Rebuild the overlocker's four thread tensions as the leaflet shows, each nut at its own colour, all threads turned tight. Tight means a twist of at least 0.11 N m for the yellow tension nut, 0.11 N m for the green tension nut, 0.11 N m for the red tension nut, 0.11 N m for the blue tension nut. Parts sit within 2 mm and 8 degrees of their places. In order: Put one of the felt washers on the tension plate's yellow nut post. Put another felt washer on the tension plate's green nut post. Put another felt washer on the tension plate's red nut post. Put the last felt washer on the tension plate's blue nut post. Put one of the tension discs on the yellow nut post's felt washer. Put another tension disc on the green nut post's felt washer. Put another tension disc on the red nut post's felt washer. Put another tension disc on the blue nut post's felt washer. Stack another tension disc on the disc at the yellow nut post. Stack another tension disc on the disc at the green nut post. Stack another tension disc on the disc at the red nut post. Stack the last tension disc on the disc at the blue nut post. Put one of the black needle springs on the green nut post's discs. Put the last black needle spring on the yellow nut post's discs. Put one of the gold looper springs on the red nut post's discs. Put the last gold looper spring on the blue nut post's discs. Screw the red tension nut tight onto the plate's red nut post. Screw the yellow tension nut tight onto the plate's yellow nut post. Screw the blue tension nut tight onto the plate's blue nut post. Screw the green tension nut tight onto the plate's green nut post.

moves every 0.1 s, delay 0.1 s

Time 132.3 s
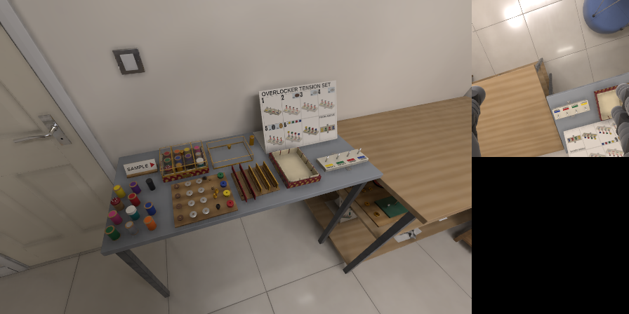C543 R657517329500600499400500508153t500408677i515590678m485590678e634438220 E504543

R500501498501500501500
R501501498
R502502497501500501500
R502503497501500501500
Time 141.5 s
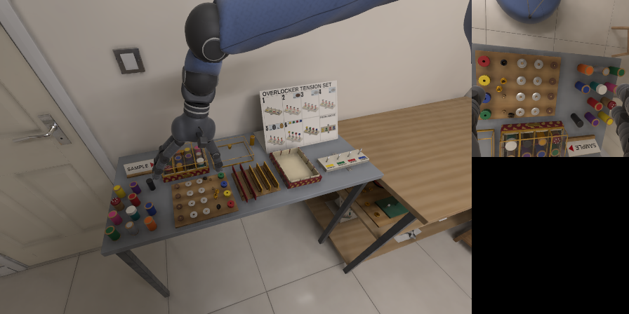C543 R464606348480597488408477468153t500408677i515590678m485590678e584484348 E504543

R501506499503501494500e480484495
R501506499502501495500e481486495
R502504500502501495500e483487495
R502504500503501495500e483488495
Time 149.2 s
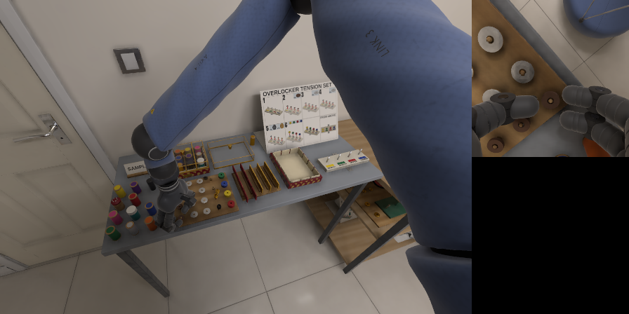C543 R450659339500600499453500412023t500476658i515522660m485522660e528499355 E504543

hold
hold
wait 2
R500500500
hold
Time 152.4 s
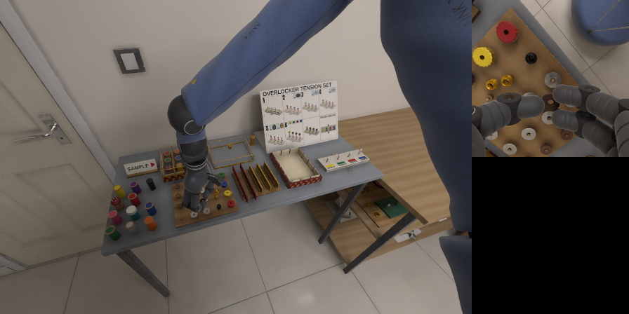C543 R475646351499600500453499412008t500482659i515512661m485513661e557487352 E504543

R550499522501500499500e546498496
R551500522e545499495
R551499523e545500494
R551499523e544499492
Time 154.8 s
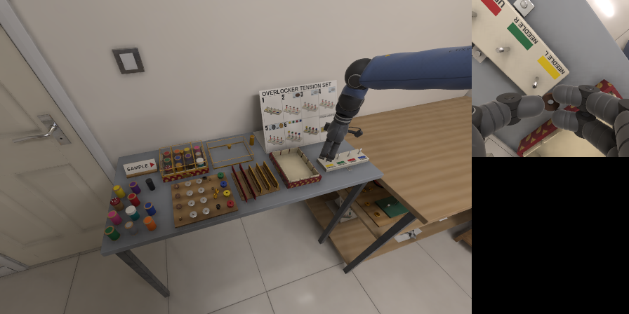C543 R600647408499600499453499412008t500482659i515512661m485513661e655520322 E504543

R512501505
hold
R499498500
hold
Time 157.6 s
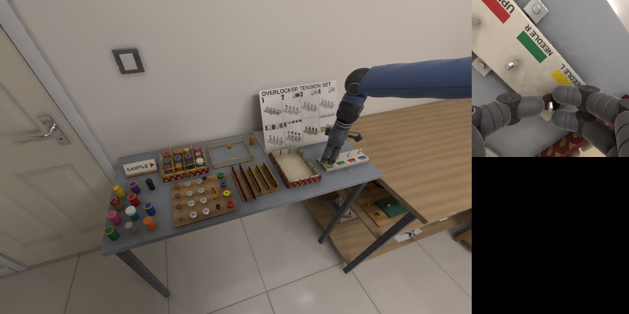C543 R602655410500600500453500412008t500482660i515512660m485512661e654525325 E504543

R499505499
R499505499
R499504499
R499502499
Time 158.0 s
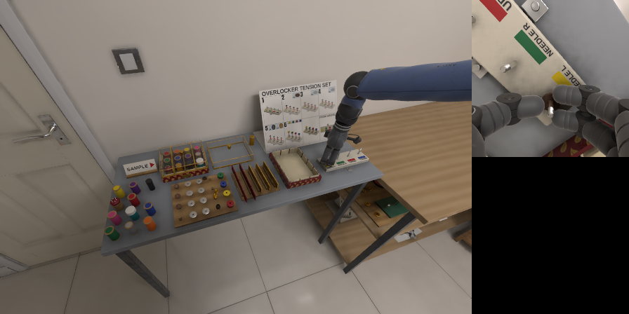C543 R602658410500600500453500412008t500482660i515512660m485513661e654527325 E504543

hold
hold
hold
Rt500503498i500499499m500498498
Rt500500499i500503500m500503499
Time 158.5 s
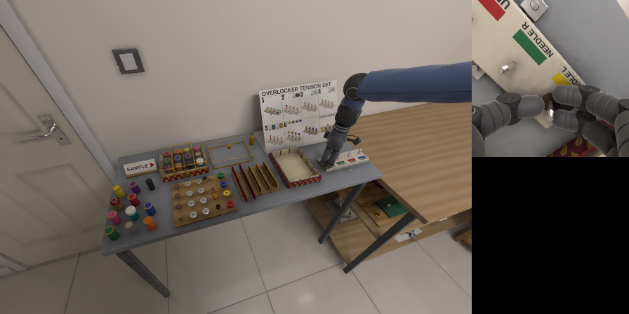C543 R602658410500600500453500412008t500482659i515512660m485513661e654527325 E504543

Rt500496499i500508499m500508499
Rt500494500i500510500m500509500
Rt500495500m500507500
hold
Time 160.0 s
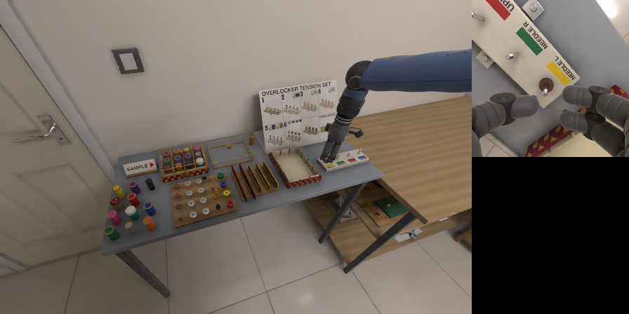C543 R596646408500600500452500412024t500476659i515522660m485522660e653520324 E504543

R445498480e484500516
R445499479e482498517
R445499479e480499518
R445498479e480501518
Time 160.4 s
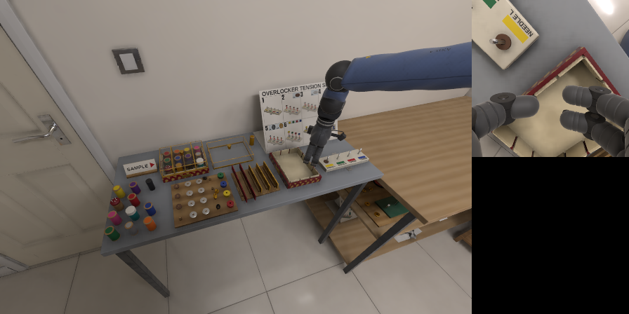C543 R574646399501600500453501412024t500476659i515522660m485522660e645519331 E504543

R445499479e476501520
R445499479499499501500
R445499479
R446498479
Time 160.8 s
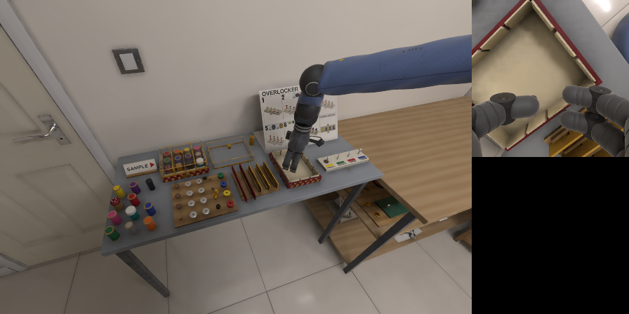C543 R551646391501600500453500412024t500476659i515522660m485522660e635519340 E504543

R445498480e469500521
R445499479e466498521
R445499479
R446499479
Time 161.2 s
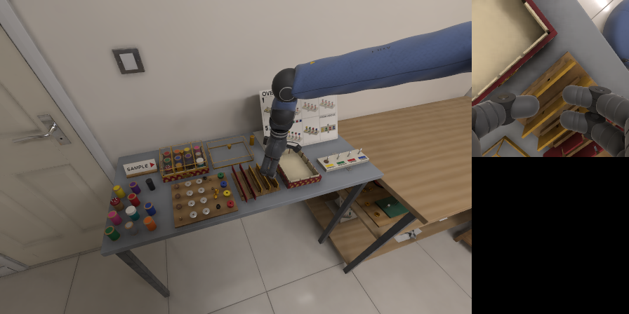C543 R529646382500600500453500412024t500476659i515522660m485522660e620518349 E504543

R447499479
R446498479e458503519
R445499479e456501518
R445498479
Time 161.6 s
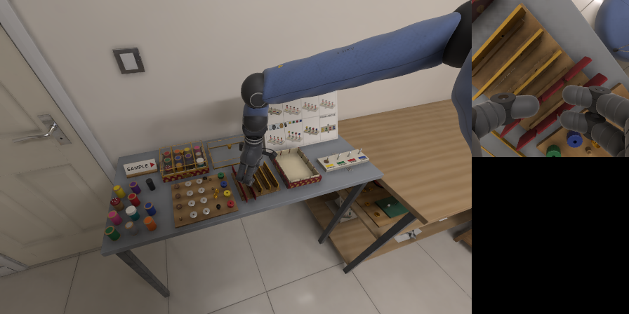C543 R507646374500600500453500412024t500476659i515522660m485522660e602518357 E504543

R446499479
R446499479500499500500
R446499479e451503512
R445499479e450503510
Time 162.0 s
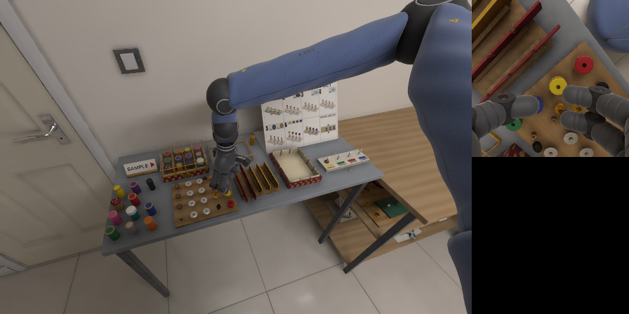C543 R485646366501600500454500411024t500476659i515522660m485522660e581520363 E504543

R445498479e450503508
R446500479e451506507
R446501479e450507505
R450505481e452510503
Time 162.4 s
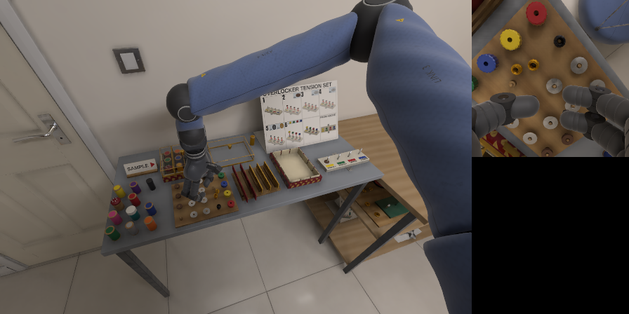C543 R462646357501600500454501411024t500476659i515522660m485522660e559521366 E504543

R456511483e457513502
R467515487
R481515493
R493511497
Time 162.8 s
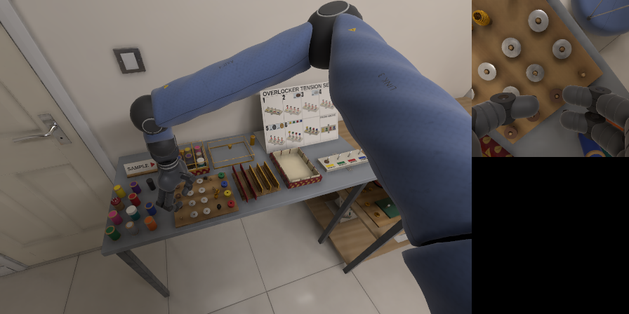C543 R447651351501600500454501411024t500476659i515522660m485522660e544526366 E504543

R499506498
hold
hold
hold
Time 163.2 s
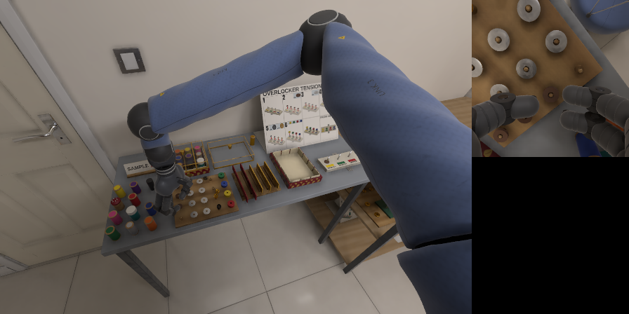C543 R446654351500600500454500411024t500476659i515522660m485522660e544527366 E504543

hold
hold
R500500500
hold
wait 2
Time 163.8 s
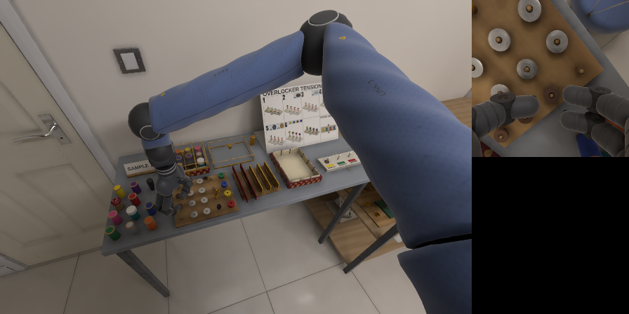C543 R446654351500600500454500411024t500476659i515522660m485522660e544527366 E504543

R499504498
R500510498
R500512498
R499510499
R499506499
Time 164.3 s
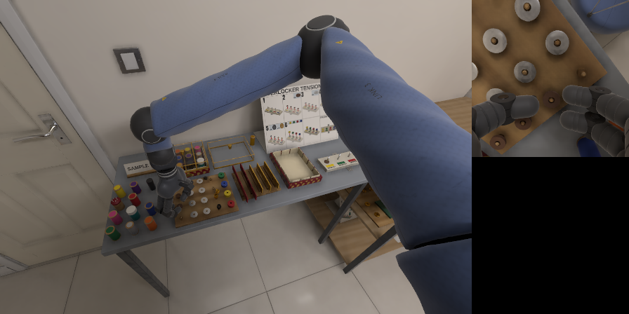C543 R446658351500600500454500411024t500476659i515522660m485522660e543531367 E504543

hold
hold
hold
Rt500507500i500495500m500495500
hold
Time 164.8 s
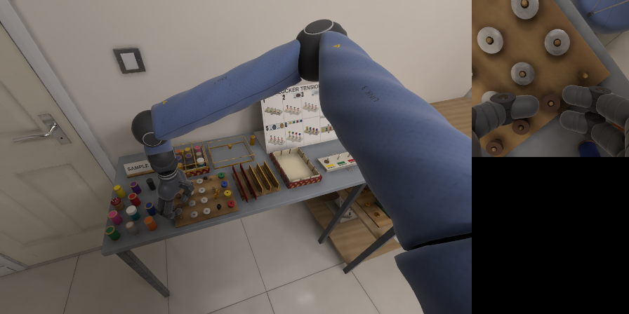C543 R446659351500600500454500411023t500476659i515522660m485522660e543531367 E504543

Ri500495500m500495500
Rt500503500i500495500m500495500
Rt500498500i500495500m500495500
Ri500495500m500500499
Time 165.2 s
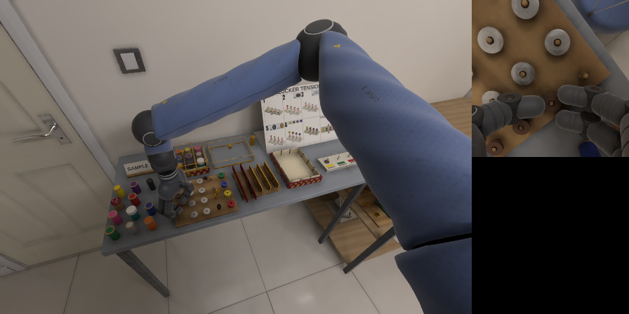C543 R446659351500600500454500411011t500483659i515516660m485516660e543531367 E504543

Ri500495500m500502500
Ri500495500
Ri500495500
Rt500503499i500499499m500498500
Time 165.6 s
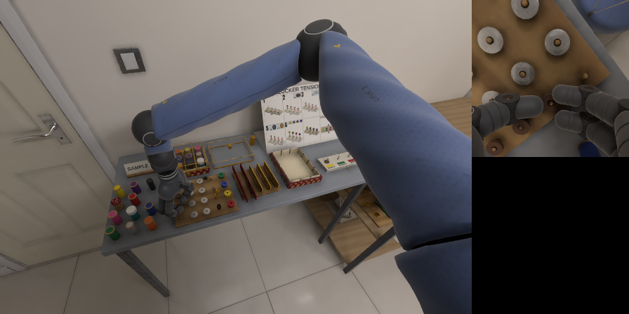C543 R446659351500600500454500411011t500481659i515510660m485517660e543531367 E504543

Rt500504500i500497500m500497500
Rt500506500i500498500m500495500
Rt500501500i500499500m500499500
Rt500501498i500499498m500498498
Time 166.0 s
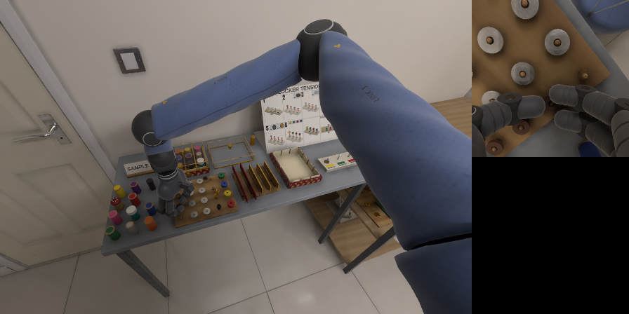C543 R446659351500600500454500411005t500484659i515507660m485515661e543531367 E504543

Rt500502497i500499498
Rt500504498i500498499m500496498
R499495499
R499488499
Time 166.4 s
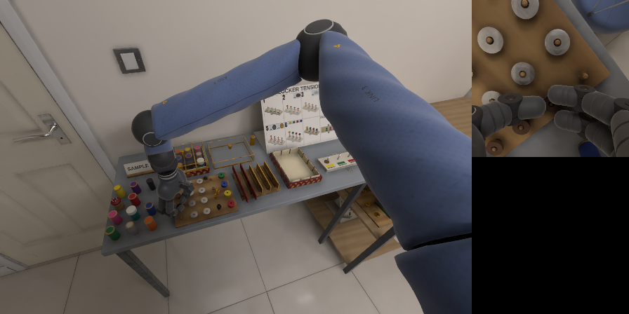C543 R446659351500600500454500411005t500484658i515506659m485516660e543531367 E504543

R503479501
R511470503
R524470508e529477497
R539478514e542481497
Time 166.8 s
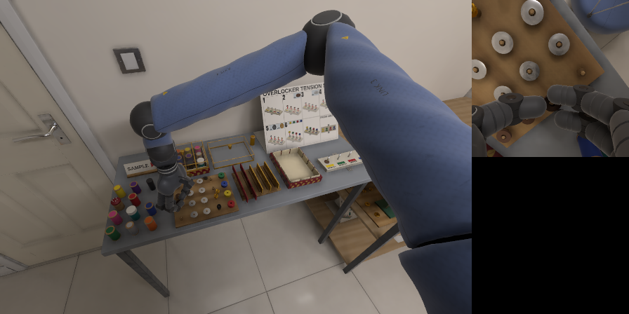C543 R449650352500600501454501411005t500484659i515506659m485516661e550523366 E504543

R549489517e553491498
R553496519e556497497
R553499519e554498495
R553499519e553498493
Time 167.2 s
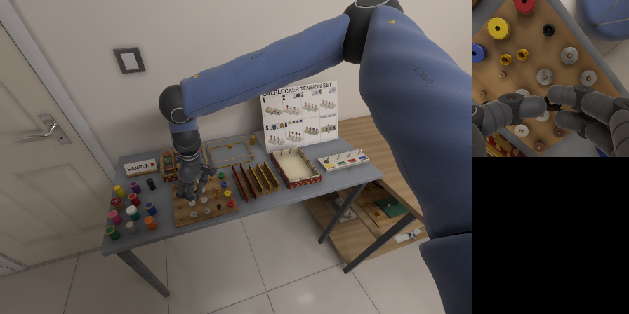C543 R469645359500600500454500411005t500484659i515506659m485516661e572520364 E504543

R552499518e552498491
R552499519e550498489
R552499519i500500501m500495497e550499487
R551499519e548500486
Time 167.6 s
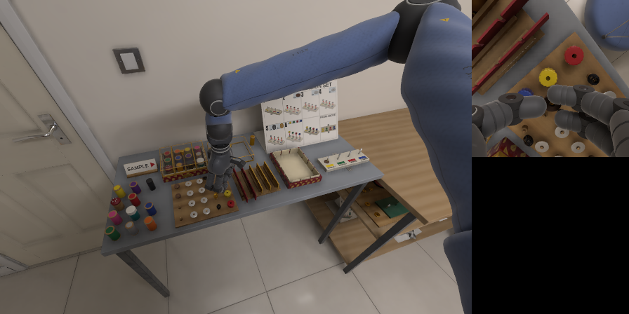C543 R491646368500600500454500411005t500484659i515506659m485516661e594519360 E504543

R552500519e547499484
R552499519e547498482
R552499518e545499481
R552498519
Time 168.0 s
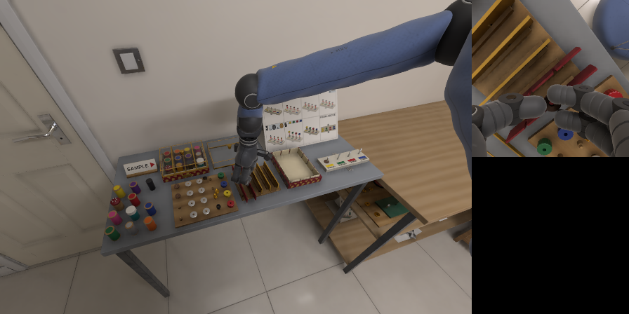C543 R514646376500600500454500411004t500484659i515506660m485516661e613518352 E504543

R552498519
R552499519
R552499519e535501479
R552499519e532500479
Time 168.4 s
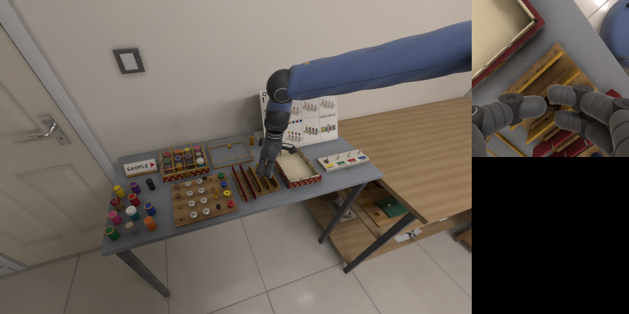C543 R536646384500600500454499411004t500484659i515506660m485516661e629519344 E504543

R552498519e532501478
R552499519e530503479
R553498519e527503480
R553498519e526503480
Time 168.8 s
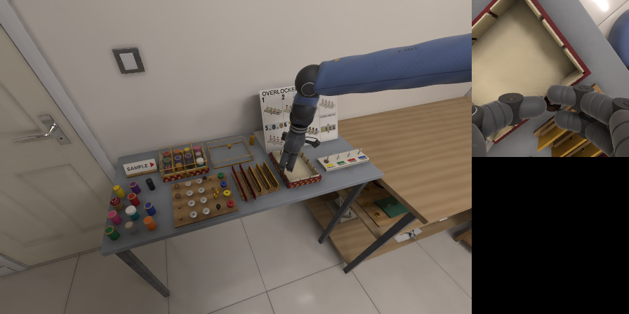C543 R558646393500600499454499411004t500484659i515506660m485516660e642519334 E504543

R553499519e523503481
R552499519e520503483
R552499519e517502485
R552498519
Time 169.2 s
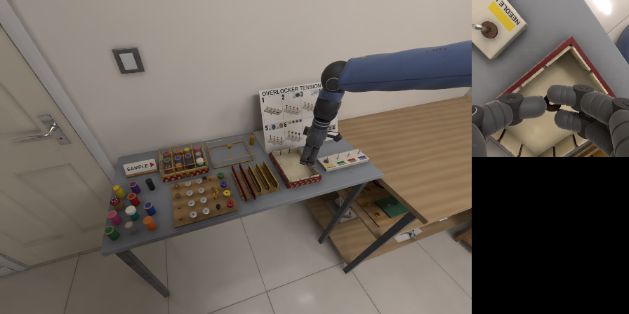C543 R580646401500600499454499411004t500484659i515506660m485516660e650519327 E504543

R552498519501500499500
R552498518
R550498517e510505491
R545499515e506504495
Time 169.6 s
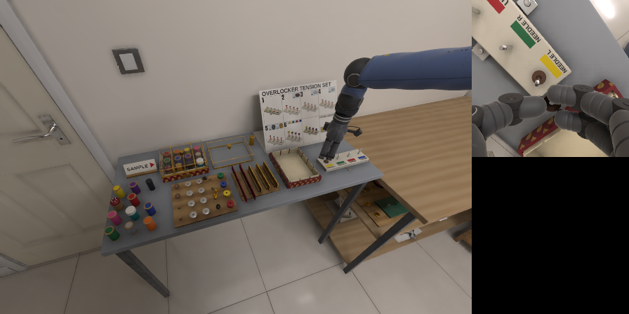C543 R602646409499600500454499411004t500484659i515506660m485516660e656521322 E504543

R535501513e503503498
R523503509
R512503504
hold
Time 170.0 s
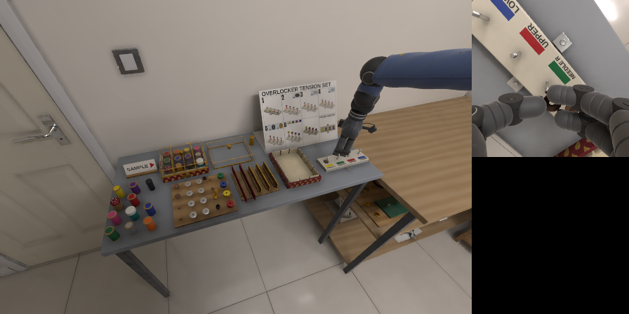C543 R616648414500600499454499411004t500484659i515506660m485516660e657522321 E504543

hold
R499498499
hold
R499499499
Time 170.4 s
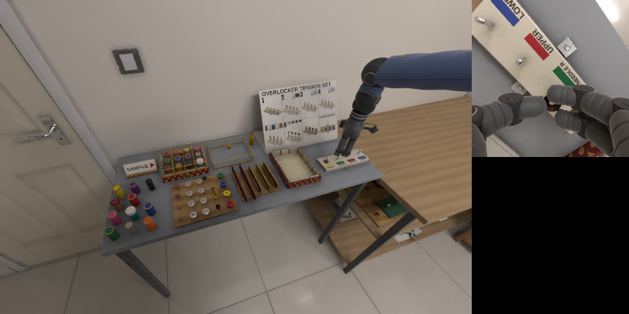C543 R617648415500600500454500411004t500484659i515506660m485516660e657522321 E504543

R500501499
R500502499
R500504499
R499504499
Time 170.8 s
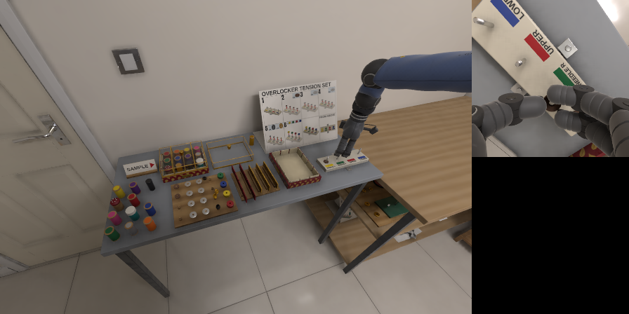C543 R617649415500600500454500411004t500484659i515506660m485516660e657523321 E504543

R499504499
R499504499
R499505499
R499504499
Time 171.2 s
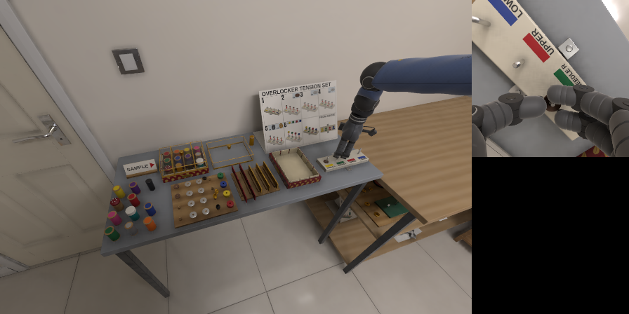C543 R617652414500600500454500411004t500484659i515506660m485516660e657524321 E504543

R499504499
R499504499
R499504499
R499504500
